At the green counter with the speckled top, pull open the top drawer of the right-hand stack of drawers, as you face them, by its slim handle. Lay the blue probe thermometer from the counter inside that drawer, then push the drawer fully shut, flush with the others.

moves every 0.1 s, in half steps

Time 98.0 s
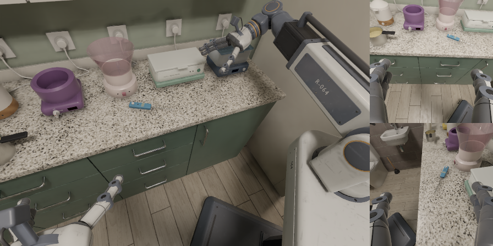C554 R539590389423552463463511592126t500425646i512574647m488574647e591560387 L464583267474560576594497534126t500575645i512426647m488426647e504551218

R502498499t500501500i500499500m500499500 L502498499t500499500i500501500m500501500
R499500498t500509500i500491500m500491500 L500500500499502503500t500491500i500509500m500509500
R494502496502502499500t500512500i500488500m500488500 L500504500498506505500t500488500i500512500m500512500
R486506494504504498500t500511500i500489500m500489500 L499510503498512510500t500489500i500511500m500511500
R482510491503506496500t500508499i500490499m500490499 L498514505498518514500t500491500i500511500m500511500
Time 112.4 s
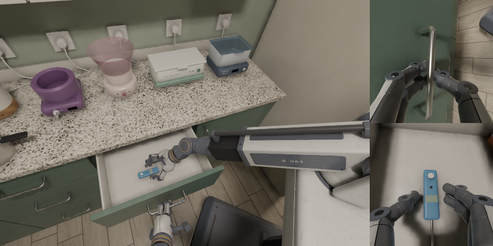C554 R482688320436576488463484592041t500470646i512528647m488529647e540627319 L504676281507568573528569434000t500505645i512493647m488498645e519619230

R493410486m500501499
R490396480
R489390479 L501496502
R497388486500496500500i500499500 L495496516
R507390501500490500500 L485496537m500508496
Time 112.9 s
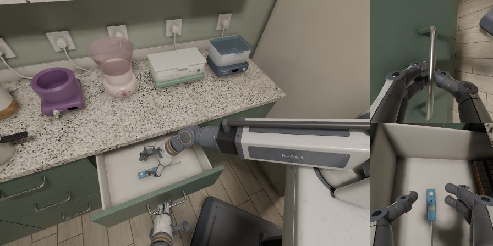C554 R480665317436576487462484591044t500469645i512530647m488530646e541605316 L504676281507568573528569434000t500505645i512494647m488499645e518619231

R523398527500482500500 L473496566i500510495
R535410552498476501500 L461494592t500486493i500507496
R548424568498470501500 L455494606
R558438574499468503500 L454494611
R563448571501470502500 L453494614
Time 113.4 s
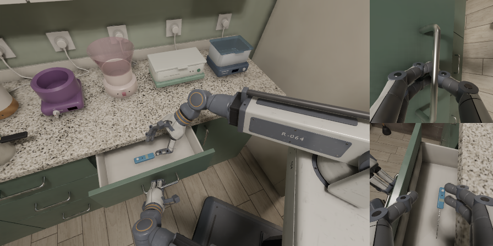C554 R491640329441576473443484581043t500469645i512529647m488530646e547588332 L495677303507568573528569433000t500506645i512499645m488499645e509621249

R561456563500472500500 L453494614
R548468550500478500500 L454494609
R533478535500484500500 L458492598t500492497i500503499m500503499
R517490516 L468492577t500498500i500498501m500498501
R505496504 L475494557t500495498i500501500m500501500
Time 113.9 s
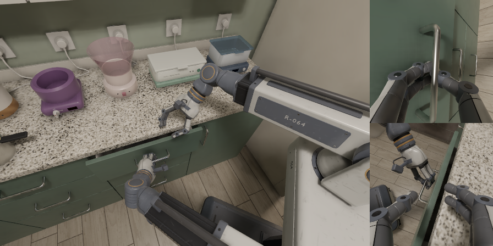C554 R502633340446576463430484570043t500469645i512529647m488530646e553582345 L484676328507568573528569433000t500506645i512498645m488498645e498623271

L483494542t500490495i500504498m500504498
L486494534t500485492i500509495m500509495
L492494520
R502496499 L497494508i500508496m500508496
Lm500507497
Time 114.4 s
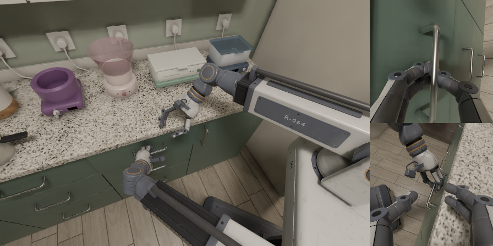C554 R502633340446576463430484570043t500469645i512529647m488530646e553582345 L481677336507568573528569433000t500505645i512499645m488499645e495623277

Lt500487493i500507497
Li500506497m500506497
hold
L498494501
L498494505
L497494508t500488493
R502498499 L497494508m500505497
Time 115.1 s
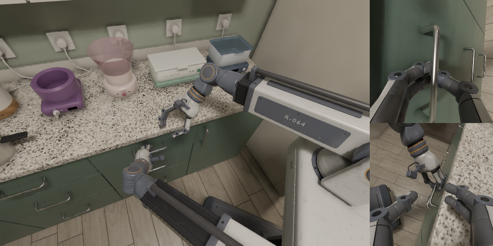C554 R502633340446576463430484570043t500469645i512529647m488530646e553582345 L481677337507567573528570434000t500505645i512499645m488499645e494624278

L497494508i500505497
L496494506
L496492506m500505497
L496494509t500489493
L495494512m500504497
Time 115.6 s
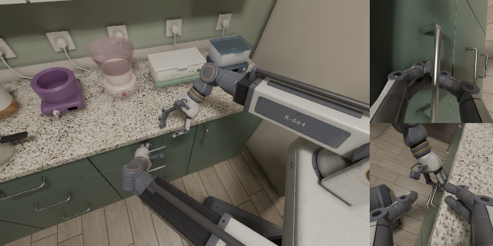C554 R502633340446576463430484570043t500469645i512529647m488530646e553582345 L480677339507568573528569433000t500506644i512499644m488500644e493624280

L501496497t500489494i500504498
Lt500495498i500499500m500498501
Lt500499500i500495502m500495502
Lt500501500m500495502
Lt500499500
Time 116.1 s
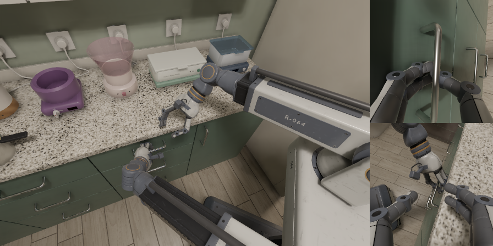C554 R502633340446576463430484570043t500469645i512529647m488530646e553582345 L480677339507567574528570434000t500507644i512497645m488497645e493624280

L502496499
L502494499t500498500
L499494498t500504501i500494501m500493502
Lt500511501i500487501m500485502
L500496496t500515501i500484501m500482502
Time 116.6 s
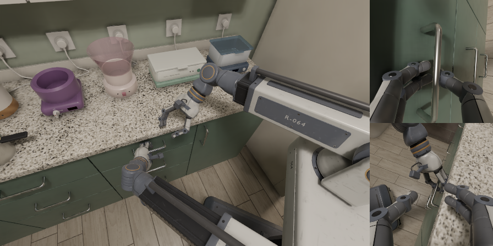C554 R502633340446576463430484570043t500469645i512529647m488530646e553582345 L480676338507568573528569434005t500514646i512488647m488495645e493623280

Lt500512500i500487500
L503498496m500480502
L503496496m500481502
L504494491m500480502
L504488482t500504500i500495500m500477502
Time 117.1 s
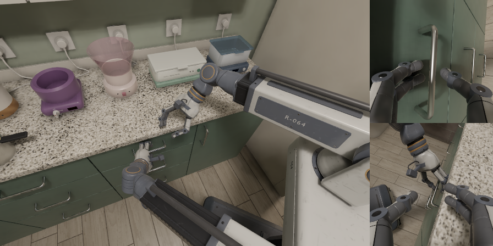C554 R502633340446576463430484570043t500469645i512529647m488530646e553582345 L481676336507567574528570434027t500523645i512478647m488479645e494623278

L507482470t500508500i500492500m500474501
L509474455m500479500
L509466439m500496500
L508460428m500508500
L508458428m500512501
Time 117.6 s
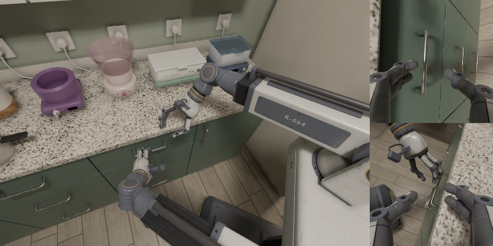C554 R502633340446576463430484570043t500469645i512529647m488530646e553582345 L482668322506568573528569434047t500531645i512471647m488463646e497617267

L508462436m500509500
L507472452
L504480469
L502490486
hold
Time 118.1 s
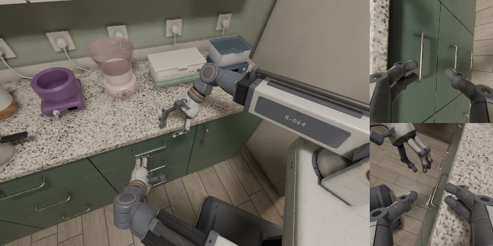C554 R502633340446576463430484570043t500469645i512529647m488530646e553582345 L483663313507568573528569434044t500531645i512470647m488470646e499611257

L502498499
hold
hold
hold
hold
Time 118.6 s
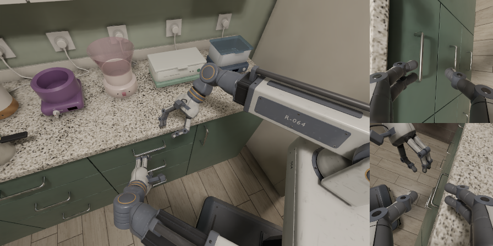C554 R502633340446576463430484570043t500469645i512529647m488530646e553582345 L483663313507568573528569433044t500531645i512470647m488470646e499611257

hold
hold
hold
hold
hold
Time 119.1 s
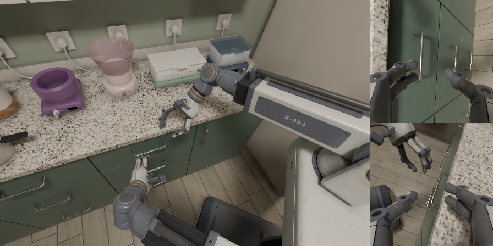C554 R502633340446576463430484570043t500469645i512529647m488530646e553582345 L483663313507568573528569433044t500531645i512470647m488470646e499611257

done
